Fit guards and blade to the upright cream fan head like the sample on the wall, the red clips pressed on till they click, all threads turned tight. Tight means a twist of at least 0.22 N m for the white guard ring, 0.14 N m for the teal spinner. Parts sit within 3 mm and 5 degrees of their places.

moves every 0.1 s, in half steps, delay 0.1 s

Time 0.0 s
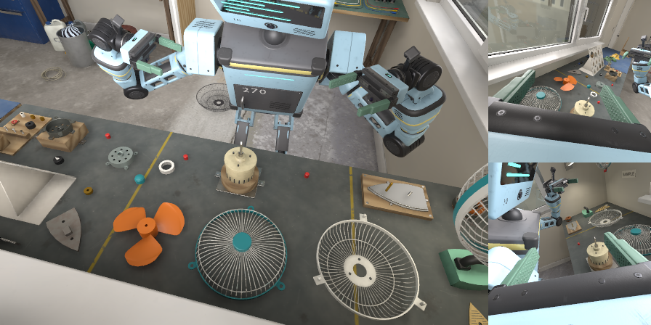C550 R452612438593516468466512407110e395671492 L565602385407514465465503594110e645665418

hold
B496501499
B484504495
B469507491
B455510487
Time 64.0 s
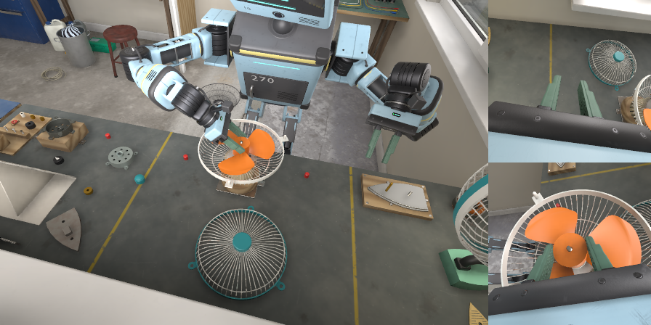C550 R507660400572570498496500400053e416629460 L591633363471571436409500542030e652652424

R500508498499464502500
R500508498499466502500
R500508498498466500500
R500508498498464500500
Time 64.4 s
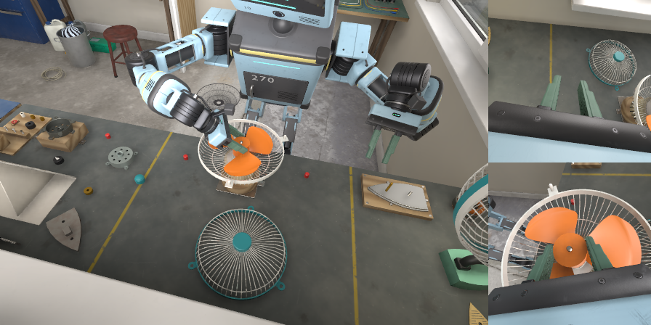C550 R507660401570570516522501402053e422630454 L591633363471571436409500542030e652651424

R500508498496464501500
R500508498498464500500
R499508496498466500500
R499508496498466500500
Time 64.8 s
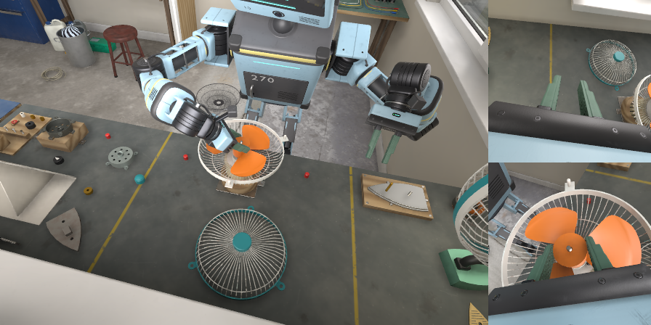C550 R507660401563570534547501412053e430631448 L591633363471571436409500542030e652651424

R499508496496466501500
R499508496496464501500
R499508496498464500500
R499508496498466500500
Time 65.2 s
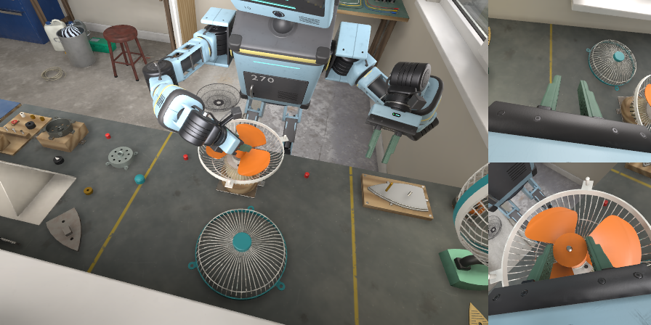C550 R506660402552570549568501427053e439630442 L591633363471571436409500542030e652651424

R499508496498468500500
R499506496498480500500
hold
hold
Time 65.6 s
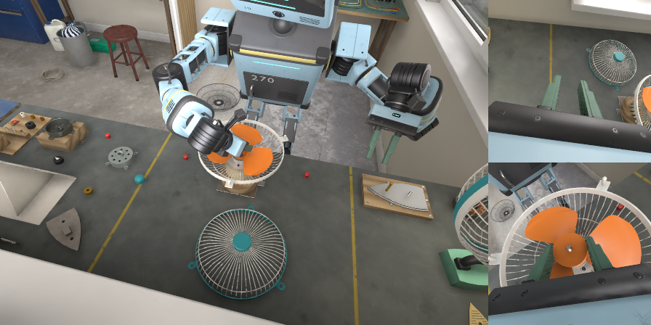C550 R506661402542570558581501441053e448630438 L591633363471571436409500542030e652651424

R501500494498500500515
hold
hold
hold
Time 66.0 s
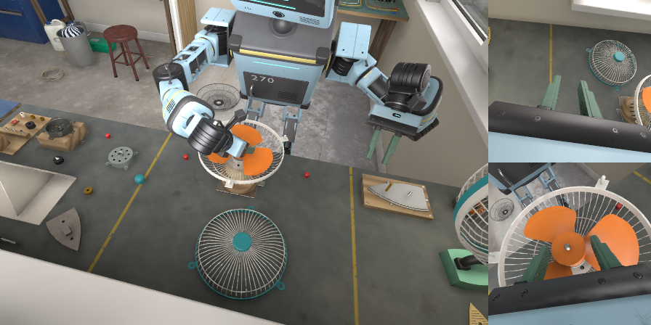C550 R506661401542570558581500441068e448630438 L591633362471571436409500542030e652651424

R500494502
R500476502
R496456499498502500500e498470500
R476438496493512504500e473456515
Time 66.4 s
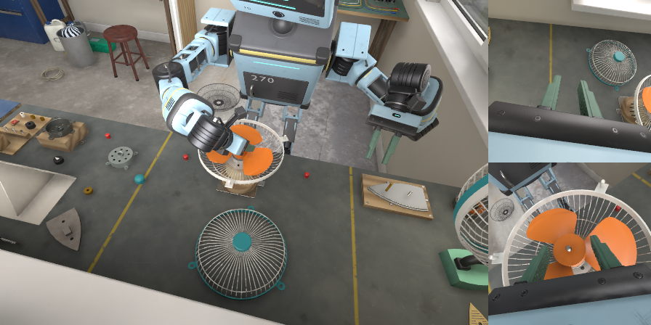C550 R506658401542570557581500441068e448629438 L591633362471571436409500542030e652651424

R451436493488524509500
R422458492487532514500
R403486491485536516500
R393510491486536518500
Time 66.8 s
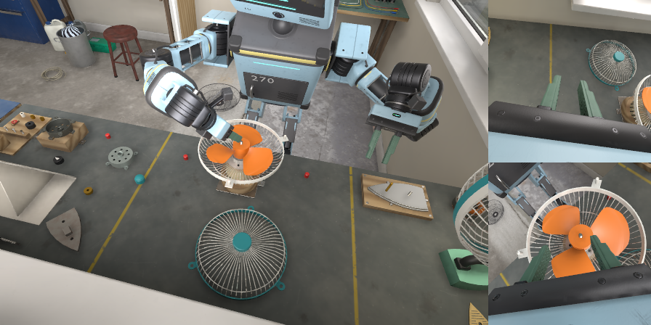C550 R494648400545578543568500427068e439620443 L591633363471571436409500542030e652652424

R393518491486536518500
R393526491488536519500e434496557
R393528491489536521500e442494557
R393532491491534521500e452498549
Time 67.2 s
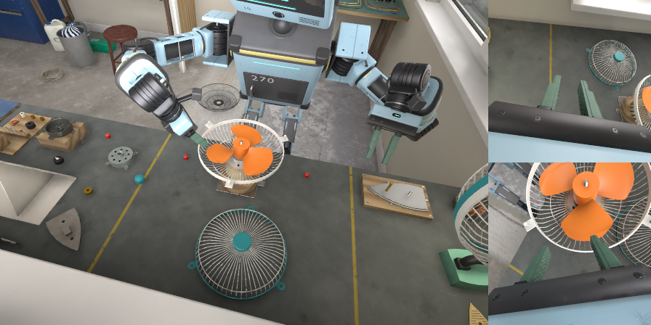C550 R471652398542588523546500411068e423619455 L591633363471571436409500542030e652651424

R393534491493536522500e458504547
R393538493493536522500e463500544
R396542495495534522500e469504541
R396546495496536524500
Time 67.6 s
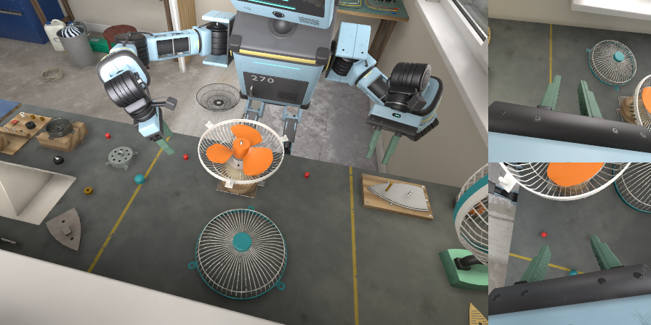C550 R448659396532595508522501402068e413619465 L591634362471571436409500542030e652651424

R400552494497536523500
R404562497500536525500
R413570497502536524500
R427578497501534522500
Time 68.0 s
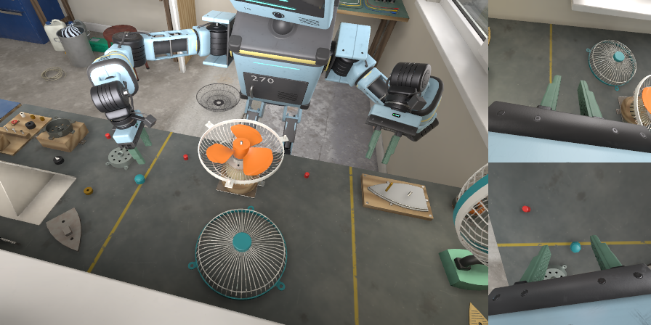C550 R427671396515599500495501400068e409622472 L591633363471571436409500542030e652652424

R444584499503532522500
R465574500502528518500
R484554500503520512500
R494530499502510508500
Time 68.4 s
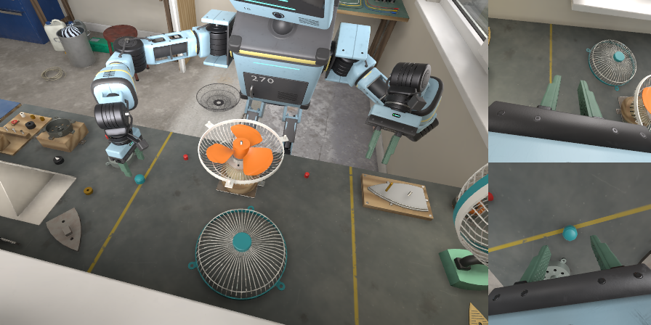C550 R417687396501600500473501404068e408627472 L591633362471571436409500542030e652652424

hold
hold
hold
R500500500
R500504500500500500488
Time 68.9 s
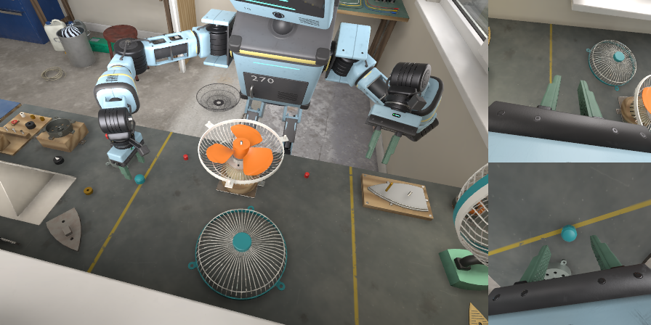C550 R416690396499600501471501404068e408628472 L591633363471571436409500542030e652652424

R500520502
R499538502e500508500
R499554502
R500558502
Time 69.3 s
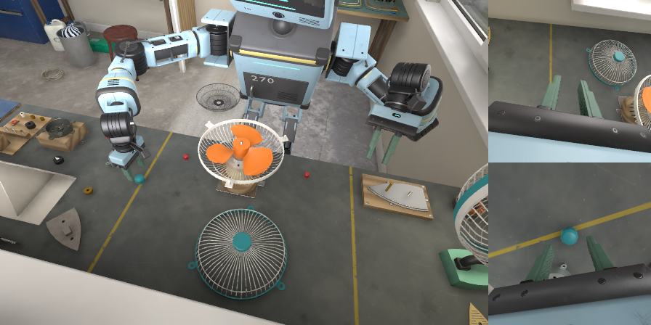C550 R416695396499600501471501404056e408629472 L591633363471571436409500542030e652652424

R500550502
R500534500
R500518498
hold
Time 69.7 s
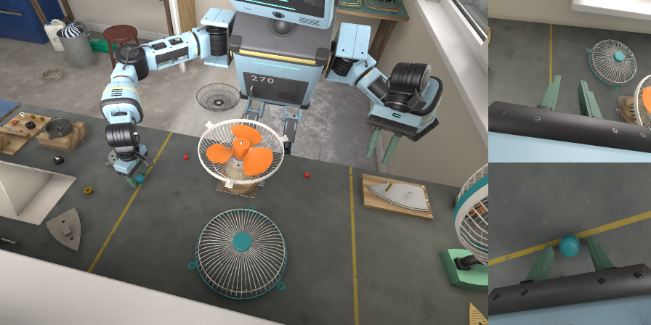C550 R416705396499600501471501404056e409633471 L591633362471571436409500542030e652652424

hold
hold
R500500500500500498460
R500500500500500498460
R500500500500500500460
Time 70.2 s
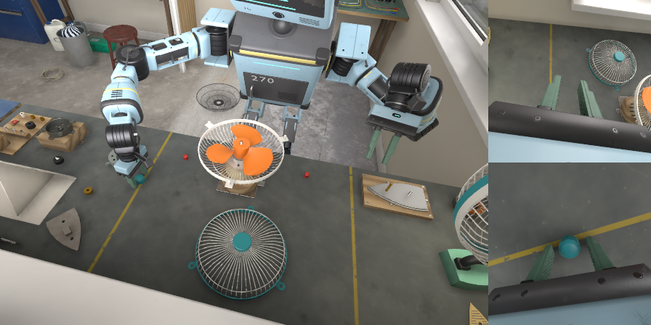C550 R416705396500600501471501404047e409634471 L591633362471571436409500542030e652652424

R500500500500500500460
hold
hold
R500486500500498500500
R500462500500494500500
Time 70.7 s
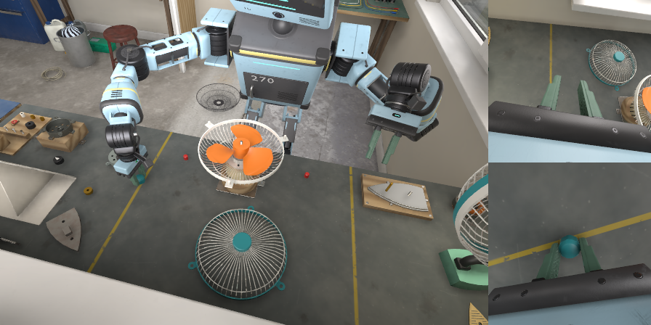C550 R416705396500600501471501404033e409634471 L591633362471571436409500542030e652652424

R504432501500478500500
R511406502500454500500
R523394501500436502500
R537396501500430502500e504454499
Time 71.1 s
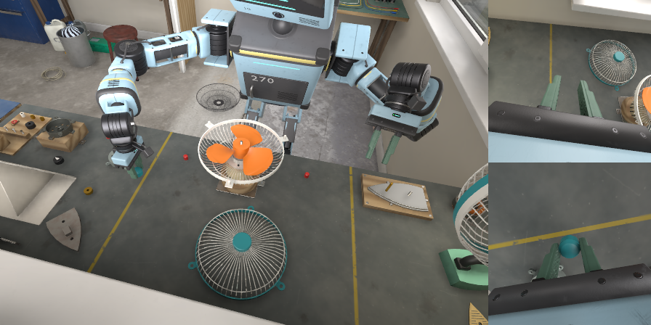C550 R417692396500600501488501401033e408629472 L591633362471571436409500542030e652652424

R552402502500428500500e509456494
R565410505502428500500e513462486
R580420505502428500500e517466484
R589430503500428500500e520466481
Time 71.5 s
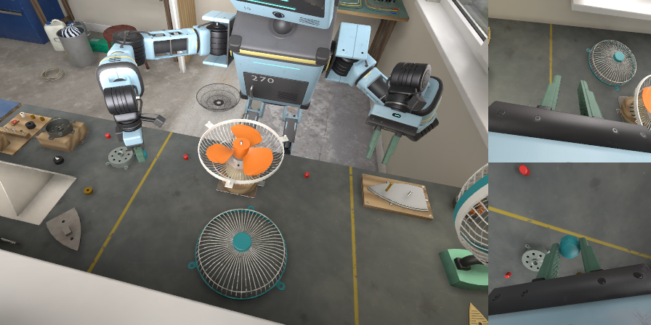C550 R427671396499600501540501408033e409620471 L591633363471571436409500542030e652651424

R596442503500428500500
R600450506500428500500
R604458505500428500500
R608462504502428500500
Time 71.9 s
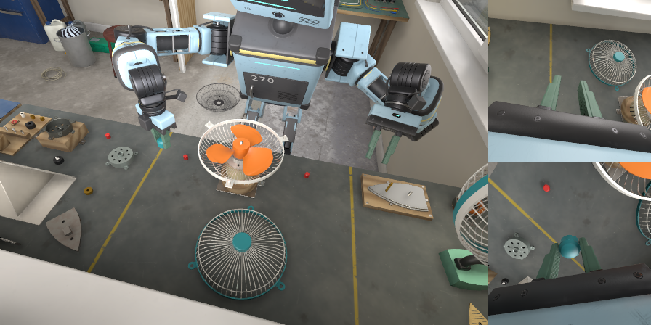C550 R447658397499600500581501441033e414614466 L591633362471571436409500542030e652651424

R609468506502428500500
R611472506500428498500
R609474506500430498500e552480459
R611476506500430500500e559480457
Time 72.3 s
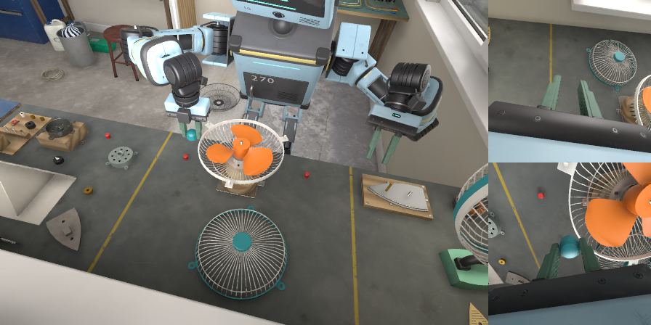C550 R471650398499600500600501492033e423611457 L591634362471571436409500542030e652651424

R611478506500430500500e564482458
R611484506500428500500
R596494505500436500500
R573508505500452498500
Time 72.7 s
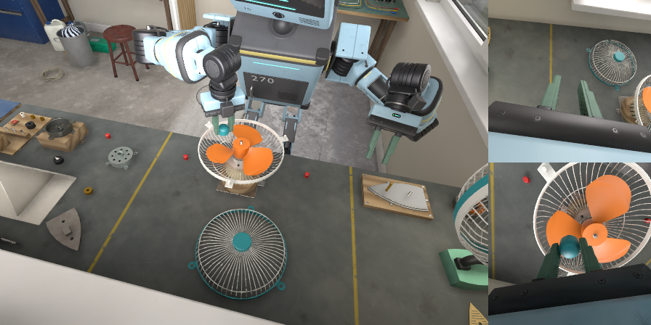C550 R494646399499600501590501543033e437607448 L591634362471571436409500542030e652652424

R542514502500470498500
R516508500
hold
hold
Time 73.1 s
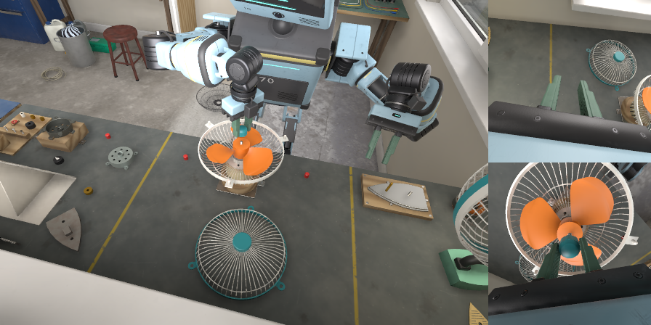C550 R505647400500600500577500564033e443608444 L591633362471571436409500542030e652652424

R500500500500500500500
R500510500
R500526500
R500536500
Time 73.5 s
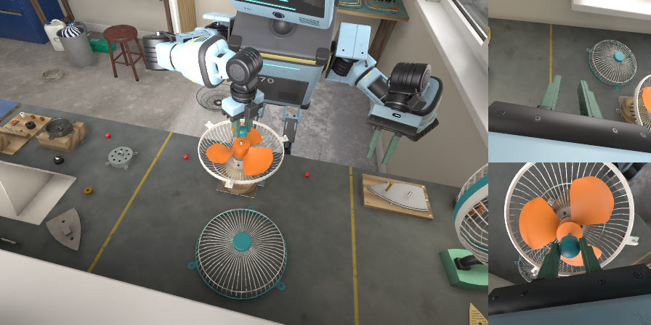C550 R505649400500600500577500564033e443608444 L591633363471571436409500542030e652652424

R500534500
R500526500
R500522500
R500516500
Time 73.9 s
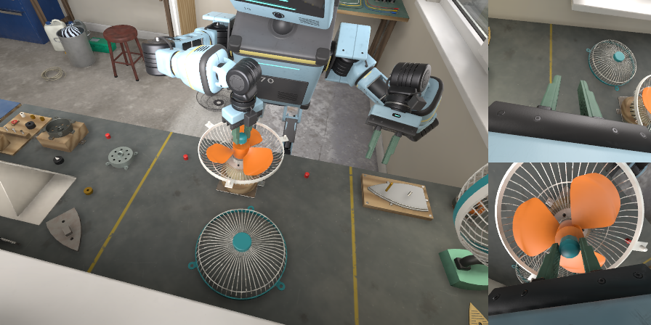C550 R505655400500600500577500564033e442612443 L591633362471571436409500542030e652652424

R502508500
hold
hold
R500506500500546500500e500490502
R500506500500590500500
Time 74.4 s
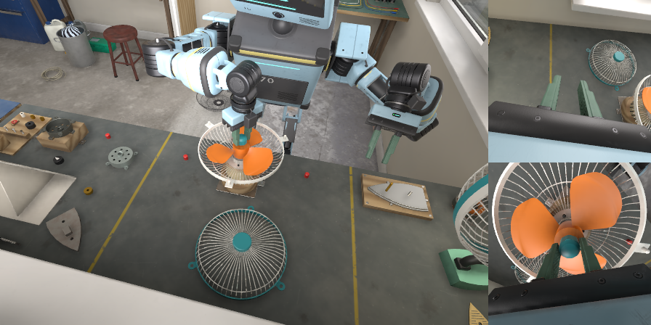C550 R505656400500600500577500564033e442613443 L591633363471571436409500542030e652652424

R502506500500608500500
R502506500500612500500
R502506500500612498500e501484504
R504506499500612498500
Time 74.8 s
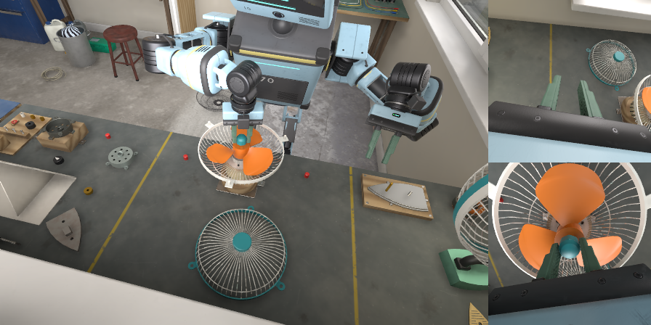C550 R505656400499600500600501498033e442610444 L591633363471571436409500542030e652651424

R504506499500610500500
R504506499500612498500
R503506497500612498500e501482506
R505506497500612498500
